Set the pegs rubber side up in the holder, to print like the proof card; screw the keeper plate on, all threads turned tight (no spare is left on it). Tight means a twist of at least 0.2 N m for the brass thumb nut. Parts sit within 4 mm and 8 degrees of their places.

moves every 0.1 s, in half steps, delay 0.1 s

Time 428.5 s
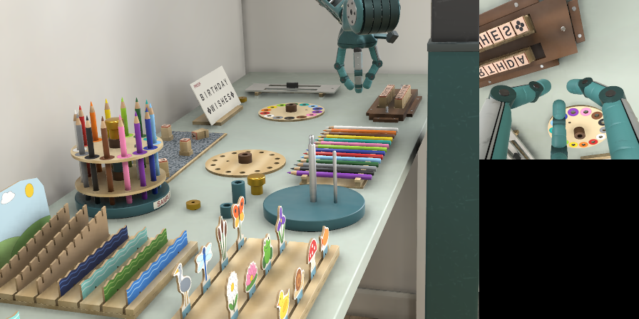C518 R561607715502600503410503457025t500479652i518510653m482510653e562554644

R385496459499454502500
R385498459497454501500
R385498459497454501500
R386500457497454503500
R386500457497454503500
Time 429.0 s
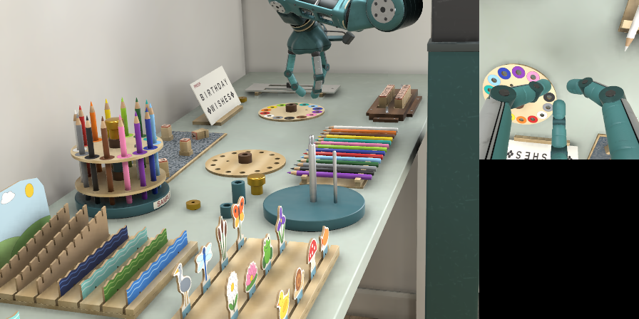C518 R535607705502600503432503427025t500479652i518510653m482510653e573554649

R384500456497454501500
R383500458497454501500
R383502458497454501500
R386504457497454501500
R386504457497454501500
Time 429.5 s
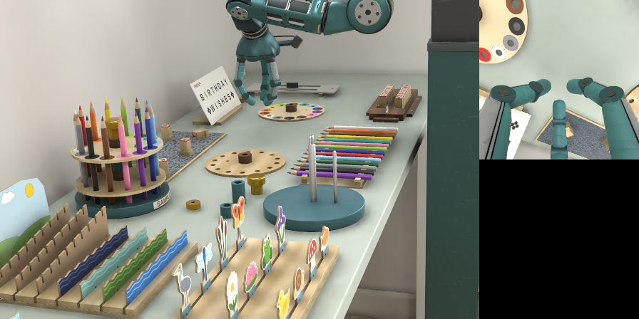C518 R503607693501600502471502404025t500479652i518510653m482510653e563556661

R388504458497454501500
R395504461497458501500
R406506465497462501500
R421506471497468501500
R438506476499474502500
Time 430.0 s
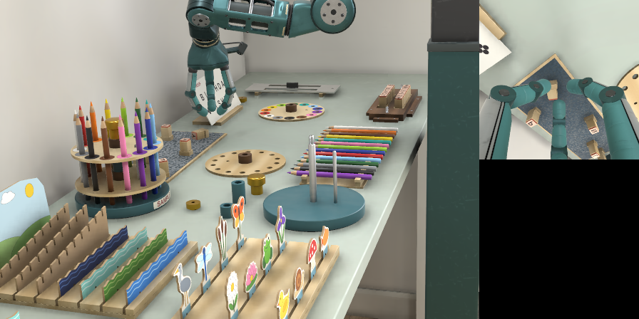C518 R478608683501600500505500400025t500479652i518510653m482510653e544555663

R458506482498482504500
R472506488499488502500
R487504495
hold
R499498502499500502500
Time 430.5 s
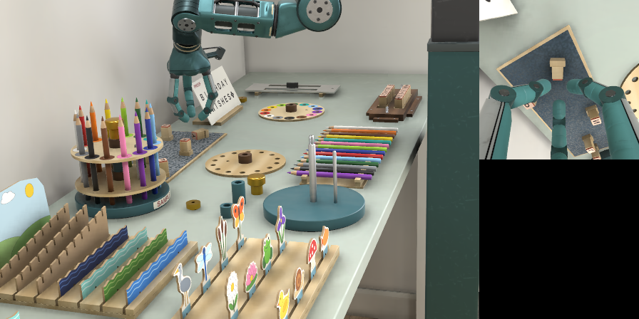C518 R467610679501600500520500402025t500479652i518510653m482510653e537553662

hold
R500500500
R500504500t500498500i502501500m498501500
R499520502t500497500i503502500m497502500
R498536504501498498500
